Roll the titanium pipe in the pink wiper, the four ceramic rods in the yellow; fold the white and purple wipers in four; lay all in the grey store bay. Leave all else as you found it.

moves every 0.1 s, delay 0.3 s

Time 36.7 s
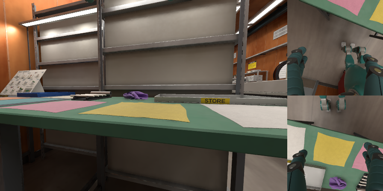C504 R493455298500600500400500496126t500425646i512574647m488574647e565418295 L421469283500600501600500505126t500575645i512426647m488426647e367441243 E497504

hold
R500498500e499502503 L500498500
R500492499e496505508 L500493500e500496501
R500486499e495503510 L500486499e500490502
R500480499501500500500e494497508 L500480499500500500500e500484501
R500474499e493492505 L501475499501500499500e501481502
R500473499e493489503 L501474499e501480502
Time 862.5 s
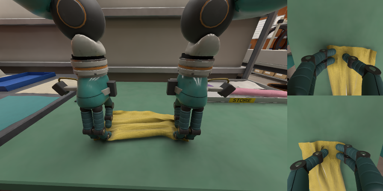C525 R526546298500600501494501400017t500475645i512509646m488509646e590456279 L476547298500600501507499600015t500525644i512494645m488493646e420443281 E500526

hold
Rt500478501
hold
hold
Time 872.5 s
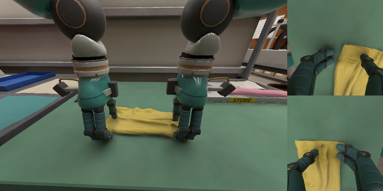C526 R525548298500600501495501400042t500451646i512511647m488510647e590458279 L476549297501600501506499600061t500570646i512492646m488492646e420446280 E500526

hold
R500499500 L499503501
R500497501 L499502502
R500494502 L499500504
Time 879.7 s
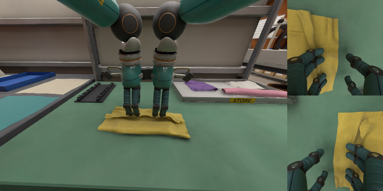C526 R513547324498599514492514401050t500465646i512532647m488533647e577462283 L493547325505599513513486598050t500534645i512467646m488467647e434455284 E500526

hold
hold
hold
hold
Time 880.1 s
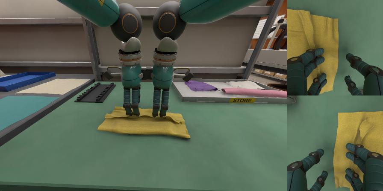C526 R513547324498599514492514401050t500465646i512532647m488533647e577462283 L493547325505599513513486598050t500534645i512467646m488467647e434455284 E500526

hold
hold
hold
R500499502 L500499502
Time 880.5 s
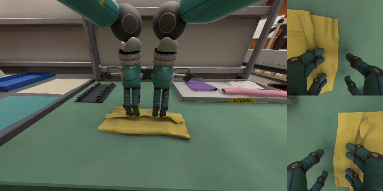C526 R513547324498599514492514401050t500465646i512532647m488533647e577462283 L493547325505599513513486598050t500534645i512467646m488467647e434455284 E500526

R500497504 L500497503
R500495505 L500495504
R500493504 L500492504
R500491503 L500491503
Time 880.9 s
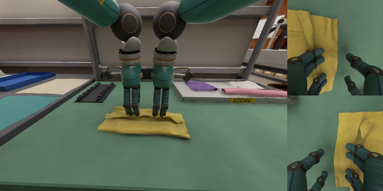C526 R513546324498599514492514401050t500465646i512532647m488533647e576462283 L493547326505599513513486598050t500534645i512467646m488467647e434455284 E500526

R500490502 L500491502
R500493501 L500493501
R500495500 L500495500
hold
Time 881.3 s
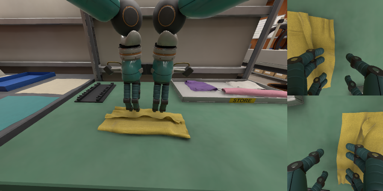C526 R513543326498599514492514401050t500465646i512532647m488533647e576460283 L493544327505599513513486598050t500534645i512467646m488467647e434454284 E500526

hold
hold
R500500498497500499500t500497500i500505500m500504500 L498500499497499501500t500505501i500496501m500495500
R500500496494500499500t500488500i500513500m500513500 L497500497494498502500t500513501i500487501m500487500
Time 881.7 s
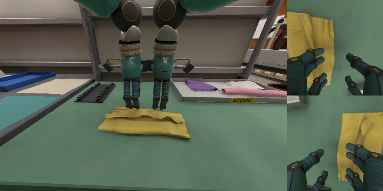C526 R513541326498599514492514401050t500465646i512532647m488533647e577459283 L493542327505599513513486598050t500534645i512467646m488467647e434452284 E500526

R500500494490500499500t500481500i500520500m500520500 L496500494492497502500t500519500i500481500m500480500
R499500493489500499500 L496500492490496503500
R499501492492500499500 L497501491492497503500
R500503490 L499502490496498502500
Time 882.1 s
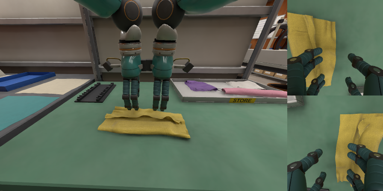C526 R513541325499600508492508401064t500459646i512540647m488540647e576460283 L492542326503600508511492599065t500542646i512460647m488460647e435453284 E500526

R500504490e502497500 L500503490
R500504490 L500504490500500500500t500501500e499496500
R500504493 L500505493e499497500
R500502496 L500503496e499498500
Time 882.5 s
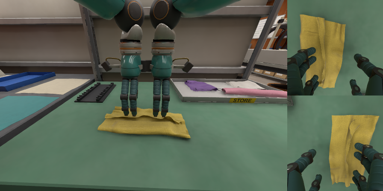C526 R513542320500600498493498400089t500446646i512553647m488553647e574462284 L491542322500600498507502600089t500553645i512448646m488447647e436455284 E500526

L500502498
R500500500
hold
hold
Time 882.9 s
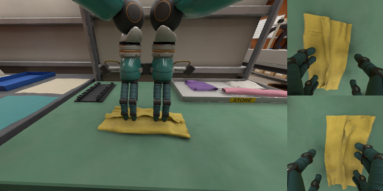C526 R513543318500600498493498400090t500446646i512553647m488553647e575461284 L491544319500600498507502600090t500554646i512448646m488447647e435453284 E500526

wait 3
R500502500 L500502500
R500505500 L500504500
R500506500 L500505500
R500505501 L500505500
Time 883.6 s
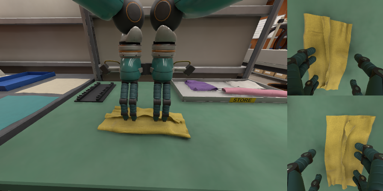C526 R513543318500600499493498400090t500446646i512553647m488553647e575461284 L491544319500600498507502600090t500554646i512448646m488447647e435453284 E500526

R500504501
R500502500
hold
hold
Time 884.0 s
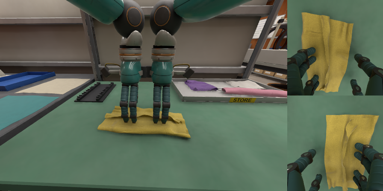C526 R513545318500600499492498400090t500446646i512553647m488553647e575462284 L491546319500600498508502600090t500554646i512448646m488447647e436454284 E500526

hold
R500501500 L500501500
hold
R500501500 L500502500
R500501500
R500502500 L500501500
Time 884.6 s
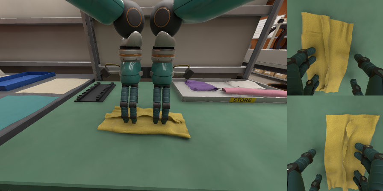C526 R513546318500600499493499400090t500446646i512553647m488553647e575462284 L491546319500600498507502600090t500554646i512448646m488447647e436454284 E500526

L500501500
hold
hold
hold
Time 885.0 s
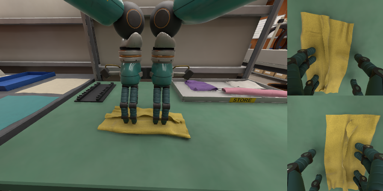C526 R513546318500600498493498400090t500446646i512553646m488553646e575463284 L491546319500600498507502600090t500554646i512448646m488447647e436455285 E500526

Rm500499500
R500501499i500499500
R500501497 L499501497m500501500
R500500494 L499501495
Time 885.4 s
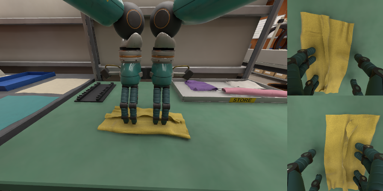C526 R513546318500600498493498400090t500446646i512553646m488554646e575463284 L491547319500600498507502600090t500554646i512448646m488447647e436455285 E500526

R500500493 L499501494
R499500493 L499501493
R499500493 L500500493
R500500493 L500500494
